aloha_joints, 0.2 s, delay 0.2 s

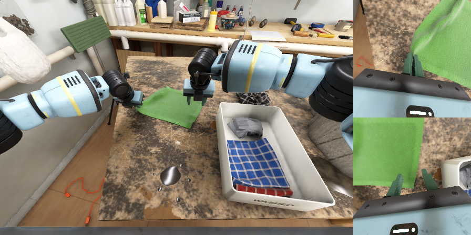R joints 122 17 -103 76 -96 74 -113, 632 -86 100, 29 -4 -96, -11 -99 0, 50. L joints 106 33 -90 79 65 -63 42, 676 194 43, 46 -7 -89, -16 -99 -1, 4. Torso joints 425. Base. Head 0 47. Camera 184 0 483, 68 0 -73, 0 -100 0
[1.849, 0.580, -1.572, 1.386, 1.137, -1.095, 0.741, 0.04, 2.130, 0.292, -1.805, 1.327, -1.682, 1.290, -1.967, 0.46, 0.425, 0.000, 0.000, 0.000, 0.000, 0.821]

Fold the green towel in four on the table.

[1.847, 0.576, -1.566, 1.391, 1.151, -1.086, 0.710, 0.01, 2.132, 0.247, -1.890, 1.470, -1.831, 1.272, -1.585, 0.46, 0.425, 0.000, 0.000, 0.000, 0.000, 0.823]
